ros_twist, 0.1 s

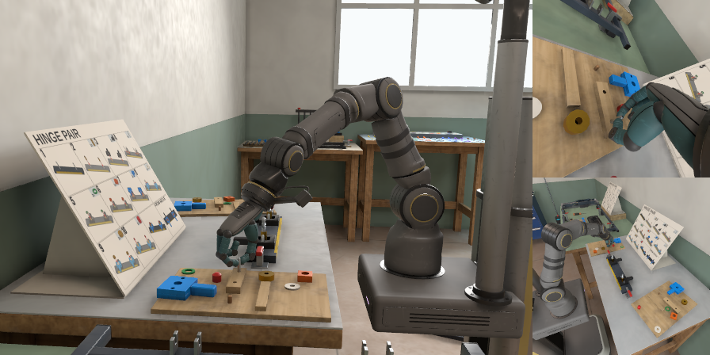R 441 327 29, 0 0 -100, 76 65 0, 0, tips 14 29 90, 16 44 91, 6 37 60. Base. Camera 336 1143 327, 7 -98 -17, -100 -7 2

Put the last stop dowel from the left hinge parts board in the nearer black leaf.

twist: {linear: {x: 0.000, y: -0.001, z: 0.030}, angular: {x: 0.00, y: 0.00, z: 0.00}}
gripper: {position: 0.000}
thumb: {thumb_x: 0.000, thumb_y: 0.000, thumb_z: 0.000}
index: {index_x: 0.000, index_y: 0.000, index_z: 0.000}
middle: {middle_x: 0.000, middle_y: 0.001, middle_z: -0.020}
cmd_vel: {linear: {x: 0.000, y: 0.000}, angular: {z: 0.00}}
